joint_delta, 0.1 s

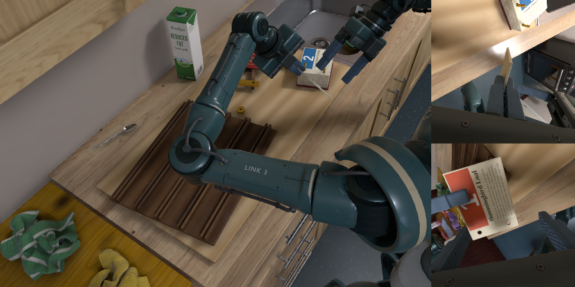R joints 93 37 -82 110 -71 57 -108, 416 17 210, 0 68 -73, -4 -73 -68, 101. L joints 81 45 -65 100 109 -78 -122, 466 90 213, 0 -62 -79, 4 -79 62, 2. Torso joints 440. Base. Camera -187 559 878, 61 -22 -76, -43 -90 -8

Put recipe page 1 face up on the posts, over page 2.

R491506507507501489482500 L478498508520514556479498 B500500500
